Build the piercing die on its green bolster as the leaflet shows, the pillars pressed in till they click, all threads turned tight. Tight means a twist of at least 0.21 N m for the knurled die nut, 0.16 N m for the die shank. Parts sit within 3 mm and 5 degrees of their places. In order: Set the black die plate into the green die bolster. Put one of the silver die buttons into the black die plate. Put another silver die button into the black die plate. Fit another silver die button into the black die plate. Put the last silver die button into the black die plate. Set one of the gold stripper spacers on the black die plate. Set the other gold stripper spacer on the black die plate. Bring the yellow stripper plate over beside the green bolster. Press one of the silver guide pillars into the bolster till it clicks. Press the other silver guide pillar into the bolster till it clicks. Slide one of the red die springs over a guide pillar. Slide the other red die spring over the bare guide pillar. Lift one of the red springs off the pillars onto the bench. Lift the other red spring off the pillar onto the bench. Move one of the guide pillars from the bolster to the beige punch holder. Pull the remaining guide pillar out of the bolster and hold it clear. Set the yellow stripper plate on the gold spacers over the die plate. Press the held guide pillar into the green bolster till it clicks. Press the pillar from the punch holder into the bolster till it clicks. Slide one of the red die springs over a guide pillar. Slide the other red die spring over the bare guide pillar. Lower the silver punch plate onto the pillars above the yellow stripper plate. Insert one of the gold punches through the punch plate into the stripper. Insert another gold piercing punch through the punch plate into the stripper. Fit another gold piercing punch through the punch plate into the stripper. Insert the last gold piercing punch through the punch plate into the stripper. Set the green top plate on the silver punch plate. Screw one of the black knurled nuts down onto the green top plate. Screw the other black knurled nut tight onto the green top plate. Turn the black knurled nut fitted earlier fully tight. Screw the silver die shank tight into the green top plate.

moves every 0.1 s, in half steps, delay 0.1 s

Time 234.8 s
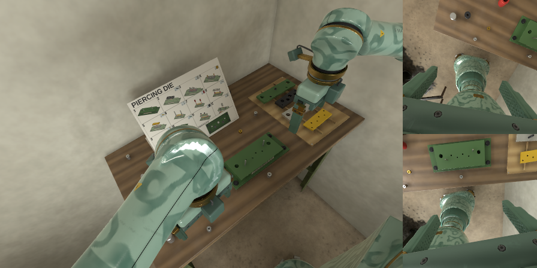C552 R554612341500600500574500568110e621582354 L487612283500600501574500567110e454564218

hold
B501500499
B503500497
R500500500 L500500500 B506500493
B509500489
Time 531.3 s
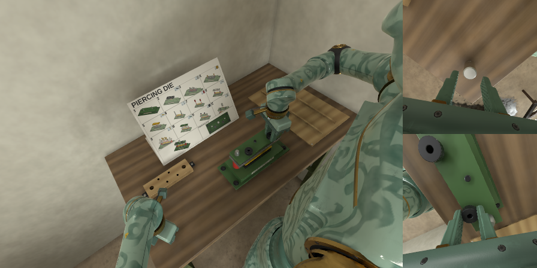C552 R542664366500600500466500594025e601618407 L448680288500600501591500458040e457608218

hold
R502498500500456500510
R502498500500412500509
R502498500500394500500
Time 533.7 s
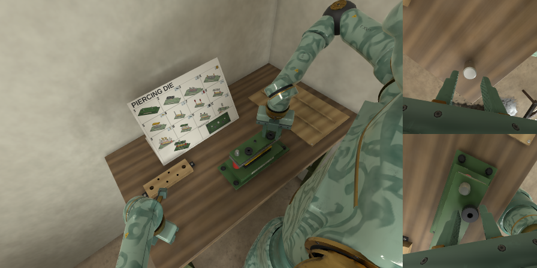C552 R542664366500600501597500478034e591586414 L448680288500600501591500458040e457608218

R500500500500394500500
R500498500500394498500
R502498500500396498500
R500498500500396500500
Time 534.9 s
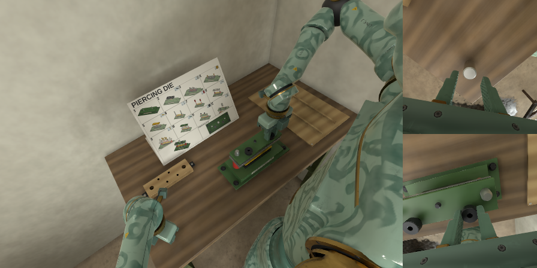C552 R542664366500600500588500547025e588578413 L448680288500600501591500458040e457608218

R500500500502610500500
R500500500500612500500
R500500498500610500500
R500500498500610500500
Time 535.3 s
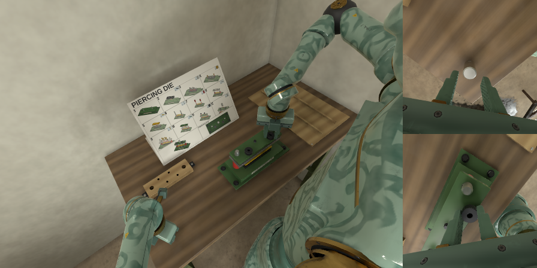C552 R542664366500600500595500468025e591585414 L448680288500600501591500458040e457608218

R500500500500610500500e508524500
R500500500500610500500
R500500500500610500500
R500500500500610500500
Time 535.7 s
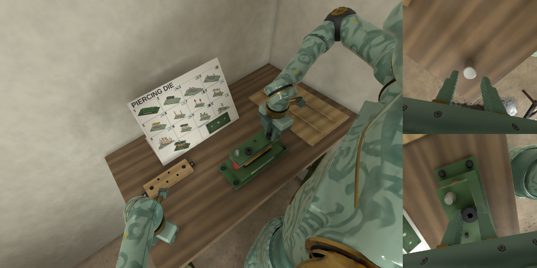C552 R542664366500600500550500413025e594591414 L448680288500600501591500458040e457608218

R500500500502610501500
R500500500502610501500
R500500500500610500500
R500500500500610500500
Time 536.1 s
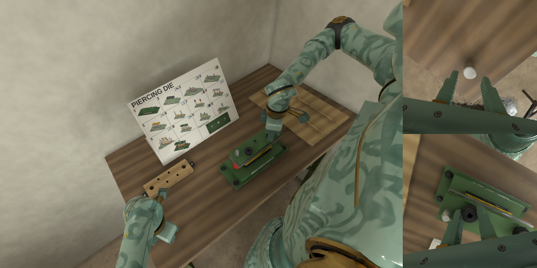C552 R542664366500600501471500404025e596598413 L448680288500600501591500458040e457608218

R500500500502612500500
R500500500502612500500
R500500500502602500500
R500500500500564500500
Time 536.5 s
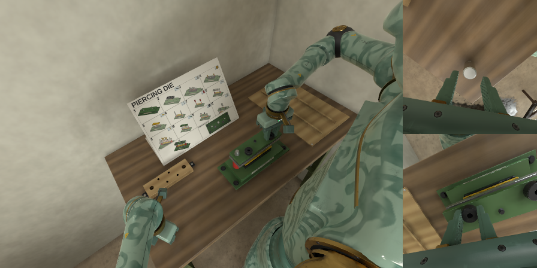C552 R542664366500600500410500456025e598604412 L448680288500600501591500458040e457608218

R500498500500524500500
hold
hold
R500498500500536500500e500502500
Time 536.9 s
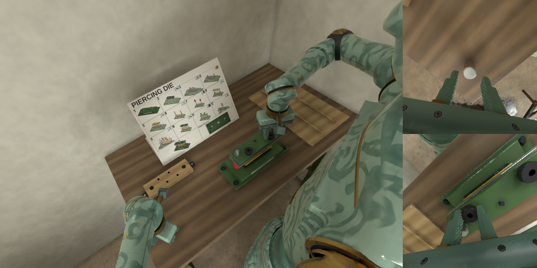C552 R542664366500600500401500484025e599607411 L448680288500600501591500458040e457608218

R502500500500570500500
R502500500502584500500
R500498500500586500500
R500498500500586500500
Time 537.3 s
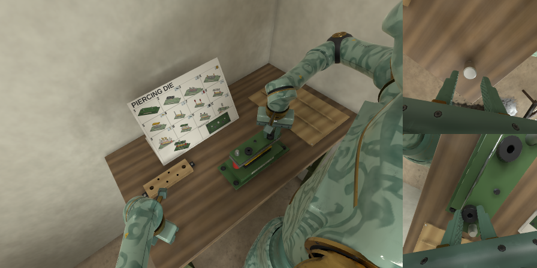C552 R542664366500600501405500532025e599609411 L448680288500600501591500458040e457608218

R502498500500580500500
R502498500500550500500
R502498500500520500500
hold
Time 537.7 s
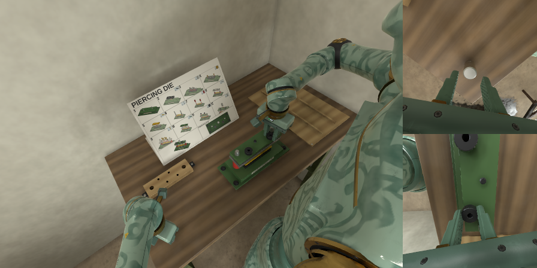C552 R542664366500600500429500571025e600614409 L448680288500600501591500458040e457608218

hold
R502498500500528500500
R502498500500550500500
R502498500500538500500
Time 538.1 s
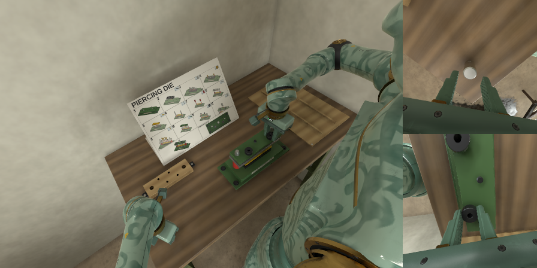C552 R542664366500600500440499580025e600614409 L448680288500600501591500458040e457608218

R502498500500516500500
hold
hold
R500498500500458500510
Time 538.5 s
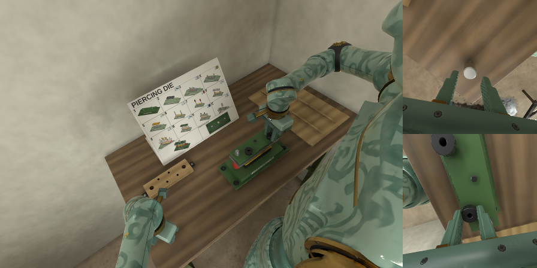C552 R542664366500600500449499586025e601616408 L448680288500600501591500458040e457608218

R500498500500414500509
R500498500500394498500
R502500500500394498500
R502500500500396500500
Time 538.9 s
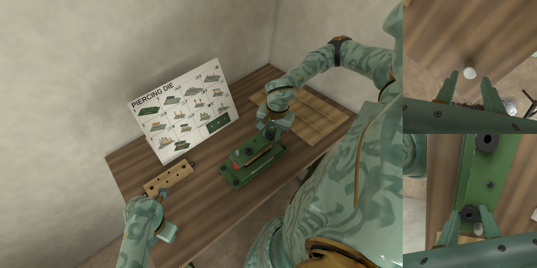C552 R542664366500600500409500542034e600612410 L448680288500600501591500458040e457608218

R500498500500394500500
R500498500500394500500
R500498500500396500500
R502498500500394500500
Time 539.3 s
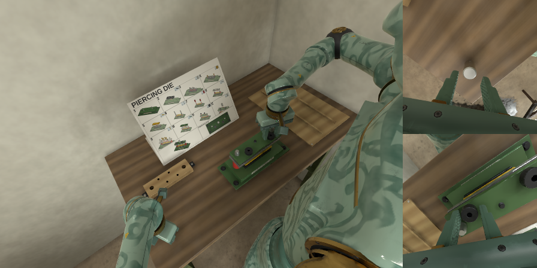C552 R542664366500600501406500466034e598605412 L448680288500600501591500458040e457608218

R500500500500394500500
R500500500500396498500
R500498500500402498500e489468505
R500498500498438500500
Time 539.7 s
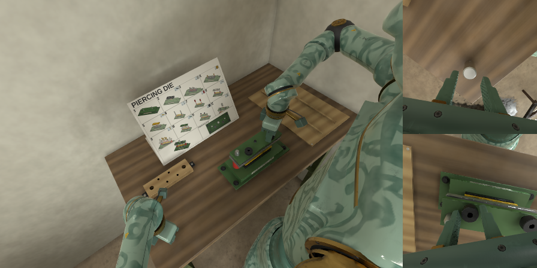C552 R542664366500600501457501410034e596600413 L448680288500600501591500458040e457608218

R500498498498482500466
R502500500500524500500
R502500500500548500500
R502500500500538500500
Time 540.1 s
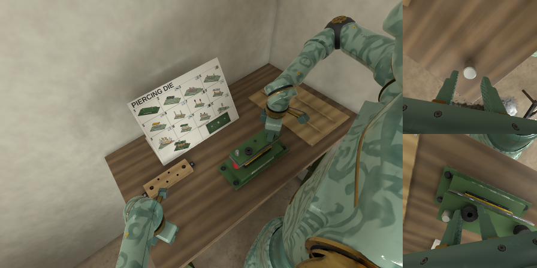C552 R542664366500600500463500407027e596597413 L448680288500600501591500458040e457608218

hold
hold
R500500500500504500500
hold
